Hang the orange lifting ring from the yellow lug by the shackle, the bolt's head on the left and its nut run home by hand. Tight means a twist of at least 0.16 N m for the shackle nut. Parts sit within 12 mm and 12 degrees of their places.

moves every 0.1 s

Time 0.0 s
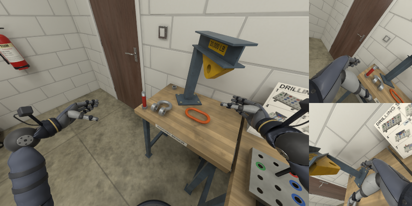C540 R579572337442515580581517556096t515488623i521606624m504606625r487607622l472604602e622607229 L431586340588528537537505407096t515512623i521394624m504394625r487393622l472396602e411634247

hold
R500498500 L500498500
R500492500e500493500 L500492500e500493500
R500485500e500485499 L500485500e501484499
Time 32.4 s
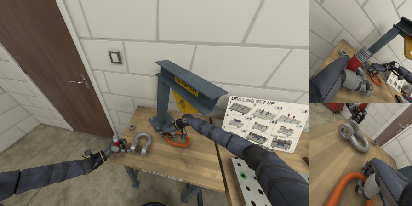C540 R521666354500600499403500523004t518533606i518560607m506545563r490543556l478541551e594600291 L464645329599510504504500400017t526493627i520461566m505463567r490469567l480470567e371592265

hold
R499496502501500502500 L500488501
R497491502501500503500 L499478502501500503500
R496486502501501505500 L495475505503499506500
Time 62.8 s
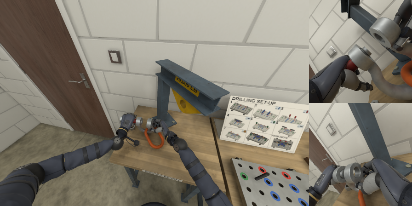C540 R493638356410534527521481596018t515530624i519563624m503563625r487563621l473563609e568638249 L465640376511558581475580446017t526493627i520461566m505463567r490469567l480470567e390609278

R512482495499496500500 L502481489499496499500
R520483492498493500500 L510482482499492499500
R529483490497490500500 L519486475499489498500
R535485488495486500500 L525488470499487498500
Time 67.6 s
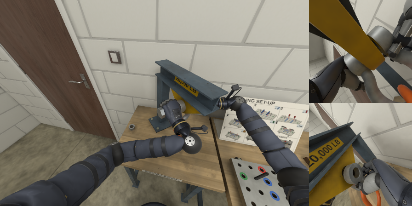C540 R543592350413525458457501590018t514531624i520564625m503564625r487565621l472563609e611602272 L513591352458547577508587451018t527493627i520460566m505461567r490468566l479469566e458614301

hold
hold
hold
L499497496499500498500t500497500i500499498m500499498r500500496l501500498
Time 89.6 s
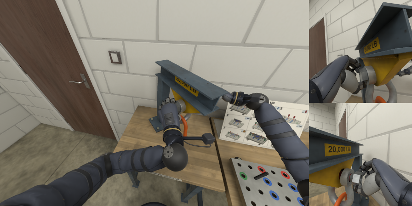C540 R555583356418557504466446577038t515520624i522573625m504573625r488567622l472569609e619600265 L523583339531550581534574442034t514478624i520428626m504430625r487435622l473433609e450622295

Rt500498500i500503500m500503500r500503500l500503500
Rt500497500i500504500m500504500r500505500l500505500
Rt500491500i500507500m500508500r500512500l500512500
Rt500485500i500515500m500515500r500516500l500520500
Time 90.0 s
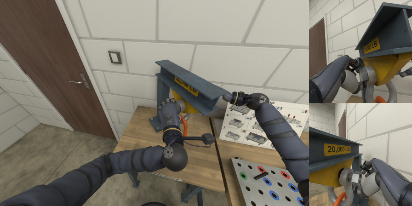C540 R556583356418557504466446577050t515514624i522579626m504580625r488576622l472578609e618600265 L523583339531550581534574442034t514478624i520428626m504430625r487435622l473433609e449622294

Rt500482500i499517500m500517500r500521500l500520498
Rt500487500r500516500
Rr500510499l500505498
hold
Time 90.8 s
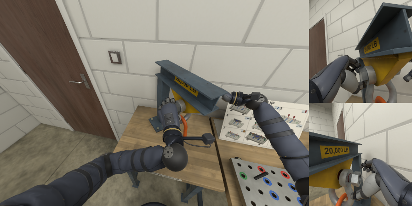C540 R555583357415553499468450581081t514499624i521594626m504594625r488595621l472594607e618600266 L523583339531550581534574442034t514478624i520428626m504430625r487435622l473433609e449622295

R499501508487498510500
R500502507487498510500
R500502507487499510500e496500507
R499502506487499510500
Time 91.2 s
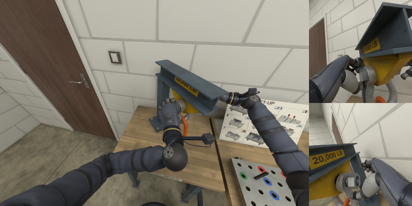C540 R555583360408538488473462589081t514499624i521594626m504594625r488595621l472594607e615600270 L523583339531550581534574442034t514478624i520428626m504430625r487435622l473433609e450622295

R499501507487499510500
R499502507487498510500
R499502507487498510500
R500497504490499508500
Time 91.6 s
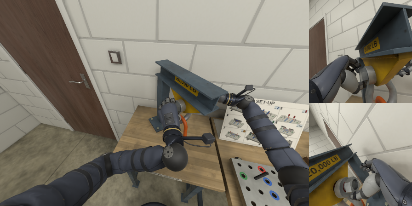C540 R555584363404521480475476594082t514497624i521594626m504594625r488595621l472594607e612601273 L523583339531550581534574442034t514478624i520429626m504430625r487435622l473433609e450622295

R500487500t501501500
R499480500t502503500
R496479505t503505501
R493485512t504507501
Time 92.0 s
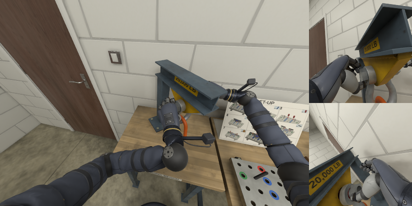C540 R554576364404519480476477594085t515495624i521594626m504594625r488595621l472594607e612599276 L523583339530550581534574442034t515478624i520429626m504430625r487435622l473433609e449622295

R490492517t503508501
R489500518
R489508516t498508501
R491515512t495506501
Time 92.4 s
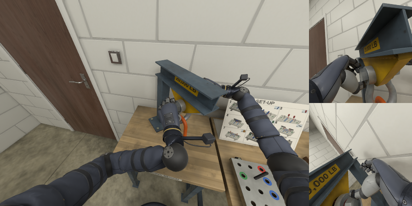C540 R551577371404519480476478594076t522503625i521594626m504594625r488595621l472594607e607597282 L523582339531550581534574442034t515478624i520429626m504430625r487435622l473433609e450622295

R495520507t492503501
R499522500t491499500
R502521492t492495499e503509490
R505516486t494492499e508507485 Lt505462485i500525492
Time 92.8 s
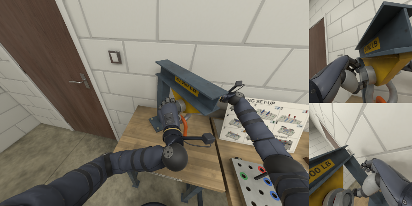C540 R551585371404519480476478594072t513508625i521594626m504594625r488595621l472594607e606600281 L523583339531550581534574442034t514478624i520429626m504430625r487435622l473433609e450622294

R507508481t497490499
R508500479t500490499
R507493480t503490499
R506485485t505492499
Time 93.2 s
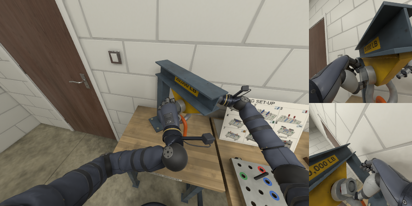C540 R554585364404519480476477594082t508498624i521594626m504594625r488595621l472594607e610602274 L523583339531550581534573442034t514478624i521429626m504430625r487435622l473433609e449622294

R503480491t507495499
R500479498t509499500
R496480505t508503501
R493485512t507504501
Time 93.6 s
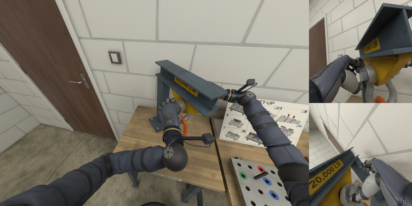C540 R553577364404519480476477594086t516493623i521594626m504594625r488595621l472594607e612599275 L523583339531550581535574442034t515478624i521429626m504430625r487435622l473433609e449622295

R490492517t504506501
R490500518t501506501
R490508516t498507501
R492515512t495506501
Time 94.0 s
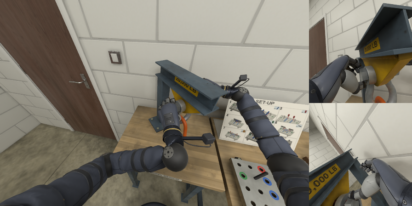C540 R550577371404519480476477594080t524500624i521594626m504594625r488595621l472594607e607598282 L523583339531550581535573442034t515478624i521429626m504430625r487435622l473433609e450622295

R495520507t492505500
R499522499t490501500
R503521492t491497499
R505515485t493494499e509508485
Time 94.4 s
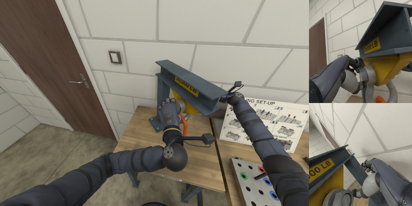C540 R550585371404519480476478594072t514507625i521594626m504594625r488595621l472594607e605601281 L523583339531550581534573442034t514478624i521429626m504430625r487435622l473433609e450622294

R507508480t496492499
R509500479t499491499
R508492481t502491499
R506485485t505492500
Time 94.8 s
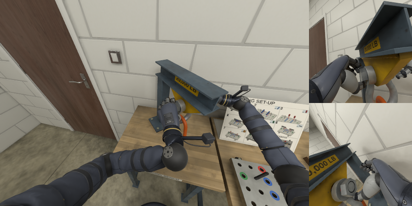C540 R553586364404519480476477594080t508500623i521594626m504594625r488595621l472594607e611602274 L523583339531550581535573442034t514478624i521429626m504430625r487435622l473433609e450622294

R504480490t507495500
R500478497t509499501
R496480505t508503501 Lt506462486m500512496
R493485512t507505501
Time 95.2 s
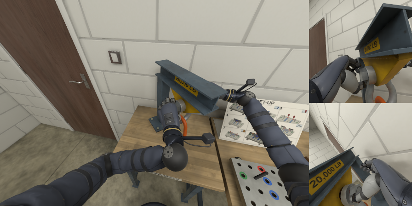C540 R553576364404519480476477594087t516493623i521594626m504594625r488595621l472594607e612599275 L523582339531550581535573442034t515478624i521429626m503430625r487435622l473433609e450622295

R490493517t504506501
R490500518t501507501
R490508516t498507501
R492515512t495507501
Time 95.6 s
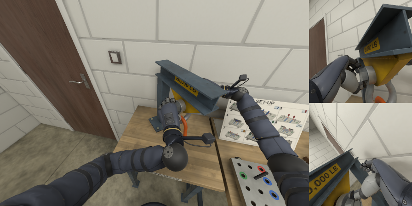C540 R549577371404519480476477594080t524500624i521594626m504594625r488595621l472594607e608598282 L523582339531550581534573442034t515478624i521429626m503430625r487435622l473433609e450622295

R495520507t492505501
R499522500t490501500
R503521492t490497499
R505516485t493494499 L500499498500500500500
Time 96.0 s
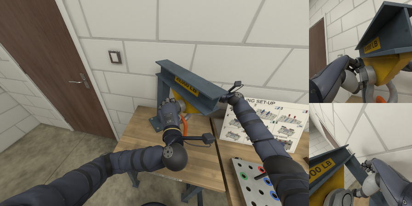C540 R549585370404519480476478594072t514507625i521594626m504594625r488595621l472594607e606601281 L523583339531550581534573441034t514478624i521429626m503430625r487435622l473433609e450622294

R507508481t496492499e512505482
R509500480t499491499
R508492480t502491499
R506490485t505492499
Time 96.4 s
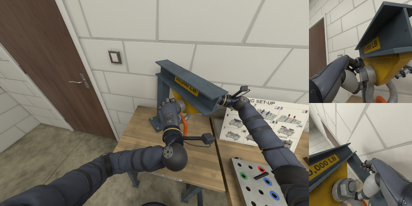C540 R552585363404519480476477594081t508499623i521594626m504594625r488595621l472594607e611602274 L523583339531550581534574441034t514478624i521429626m503430625r487435622l473433609e450622294

R503493492t507494500
Rt508498501
Rt507500501
Rt506503501
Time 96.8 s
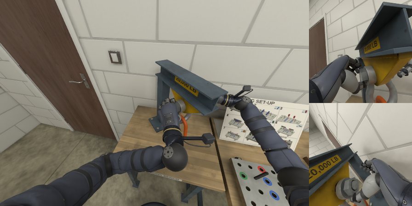C540 R553584362404519480476477594087t514493623i521594626m504594625r488595621l472594607e612602273 L523583339531550581534573441034t515478624i521429626m503430625r487435622l473433609e450622294

R500494499t505505501
R499486497t505506501
R498481500t504508501
R496482505t502508501
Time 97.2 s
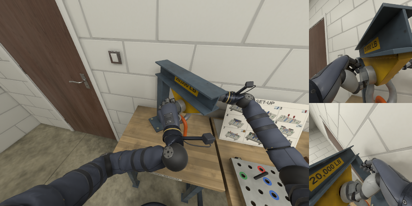C540 R552578362404519480476477594084t518495624i521594626m504594625r488595621l472594607e613600273 L523583339531550581534573442034t515478624i521429626m503430625r487435622l473433609e450622295

R493485512t500508501
R490492516
R490500518t498508501
R490507517t496507501
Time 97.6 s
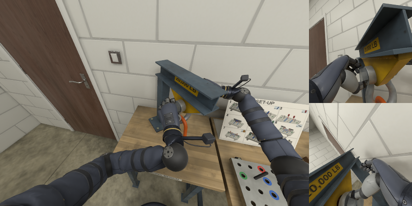C540 R549576369404519480476477594078t521501625i521594626m504594625r488595621l472594607e609598280 L523583339531550581534573441034t515478624i521429626m503430625r487435622l473433609e450622295

R492514513t494505500
R495520507t493501500
R499522500t492498499
R503520493t493495499
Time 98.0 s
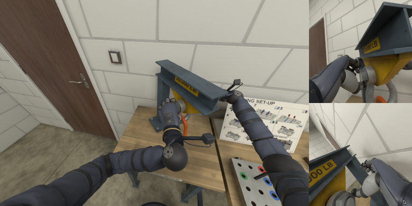C540 R548583371404519480476478594072t515508625i521594626m504594625r488595621l472594607e606600282 L523583339531550581534573441034t514478624i521429626m503430625r487435622l473433609e450622294

R505515486t495492499
R507509481t497491499e512506482
R508501480t500490499
R508493480t503491499
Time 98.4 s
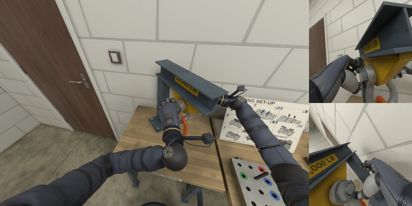C540 R550586364404519480476477594078t508501624i521594626m504594625r488595621l472594607e609603275 L523583339531550581534573441034t514478624i521429626m503430625r487435622l473433609e450622294

R507486484t505492500
R505480490t507495500
R502483495t508499501
R500491498t508503501
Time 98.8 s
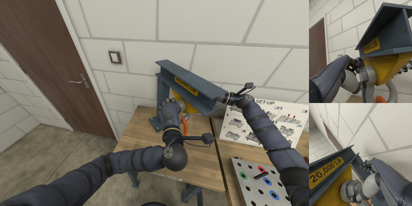C540 R552580361404519480476477594087t513492623i521594626m504594625r488595621l472594607e613601272 L523583339531550581534573441034t515478624i521429626m503430625r487435622l473433609e450622295

R499498500t506505501
Rt505507501
Rt503508501
R502497500505502499500t500504501i500492500m500492500r500491500l500495502
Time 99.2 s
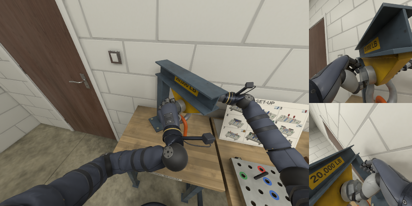C540 R552580361404520480476476594084t516495624i521594626m504594625r488595621l472594607e613601273 L523583339531550581534573441034t515478624i521429626m503431625r487435622l473433609e450622295

R507493499515505499500t499503501i500489500m500488500r500488500
R511491499523508498500i500489500r500494500l500495502
R512493500526509498500t499514502i500501500m500502500l500499500
R509496500528509498500t500527501i500497501m500502500e491517492
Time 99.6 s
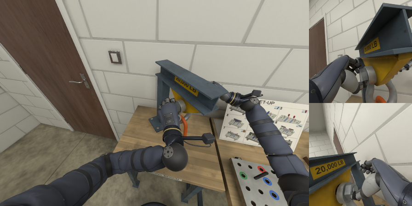C540 R557577362403526499485447583069t515501625i521586626m504586625r488587621l472588610e612605269 L523583339531550581534573441034t515478624i521429626m503430625r487435622l473433609e450622295

R506500498528509498500t500524500i500496500m501500500r500498500l500497500
R503504494528509498500t500517499i500493500m500496500r500497500l500499499
R500508492529509498500t500515497i500491499m500492499r500496500l500499499 Lt504461485m502511495
R499510490529509498500t499492500i500502500m500498500l500500499
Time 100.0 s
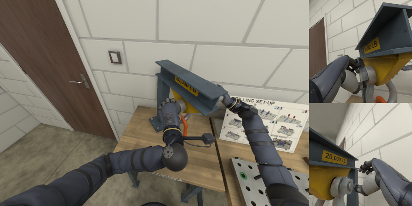C540 R558579360406525523492417556039t516525624i521577626m504581625r488584621l474582611e605616265 L523583339531550581534573441034t514478624i521429626m503430625r487435622l473433609e450622295

R499511490528509498500l499503499
R498510490527509498500
R496509490524508498500t500495500l499504498e474519493
R494507491519506499500e480514494
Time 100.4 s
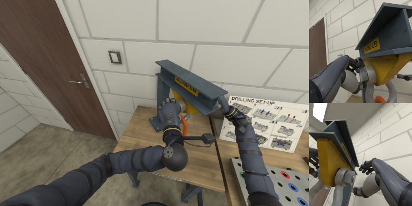C540 R557583357411515543494403523055t515512625i521582626m504583625r488583621l474581611e592626261 L523583339531550581534573442034t514478624i521429626m504430625r487435622l473433609e450622295

R492504492512503499500e485510495
R489502492506502499500e489507495
R487501492503500500500e493505494
R489500494e496504496
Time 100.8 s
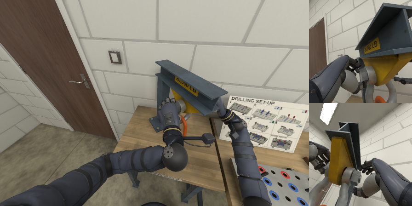C540 R553584354412511546494401514056t515512625i521582626m504583625r488583621l474581611e587629259 L523583339531550581534573442034t514478624i521429626m504430625r487435622l473433609e450622295

R495499497500500500500e498502498
hold
hold
hold
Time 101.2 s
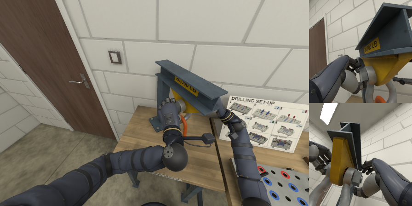C540 R552583353412512546494401514056t515512625i521582626m504583625r488583621l474581611e587630258 L523583339531550581534573442034t514478624i521429626m504430625r487435622l473433609e450622295

hold
R500500499496499498500t500503500i500498500m500497500r500497500l499507498
R500500498492498497500t500505500i500496500m500495500r500495500l499505498 Lt506462485i499525491m501512496
R500500498493499498500m500495500r500495500l499504498
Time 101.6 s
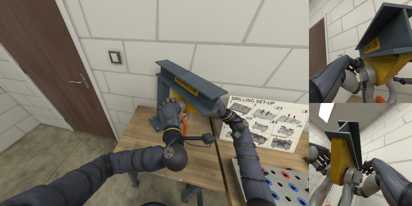C540 R552584353412517544491403521050t515515625i521580626m504579625r488580621l474583611e590629258 L523583339531550581534573442034t514478624i521429626m504430625r487435622l473433609e450622295

R500500499496500499500t500505500i500495500m500495500r500495500l499503498
Rt500504500i500494500m500495500r500495500l499503498
Rt500504500i500494500m500495500r500495500l499503498
Rt500504500i500493500m500499500r500495500l499508498
